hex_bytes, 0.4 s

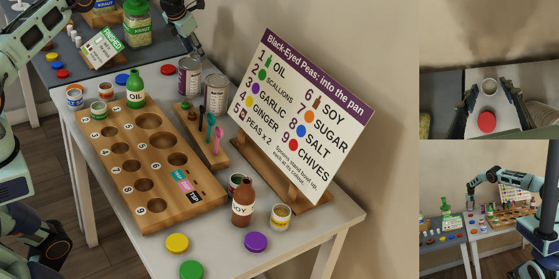R -4 884 1477, 33 90 28, 64 1 -77, 60. Base. Camera 951, 3 65 76, 100 -5 0

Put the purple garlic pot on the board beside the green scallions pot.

7BB8068957FE810802B21800800800
